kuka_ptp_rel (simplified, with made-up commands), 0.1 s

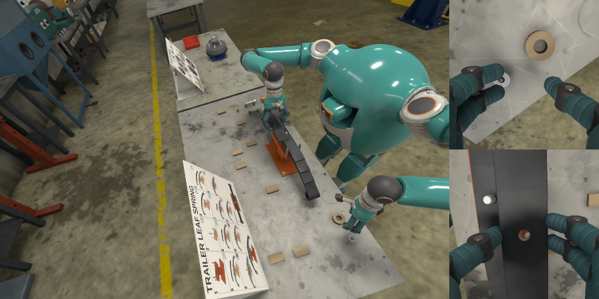R joints 94 58 -50 124 -83 93 -85, 390 -81 209, 6 20 -98, 99 -14 3, 38, tips 0 -28 145, 12 27 146, -12 27 146. L joints 74 105 -65 129 -83 70 -98, 355 355 100, 1 -5 -100, -79 -62 2, 38, tips 0 28 146, 12 -27 147, -12 -27 146. Torso joints 442. Base. Camera 748 468 864, -13 -63 -77, -91 38 -17

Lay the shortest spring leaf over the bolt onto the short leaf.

R: PTP_REL {A1 -0.03, A2 0.02, A3 0.01, A4 -0.05, A5 0.00, A6 -0.01, A7 -0.08}
R: GRIP(23.1)
L: PTP_REL {A1 -1.31, A2 -0.16, A3 -0.81, A4 -1.71, A5 -0.99, A6 -0.51, A7 0.76}
L: GRIP(38.3)
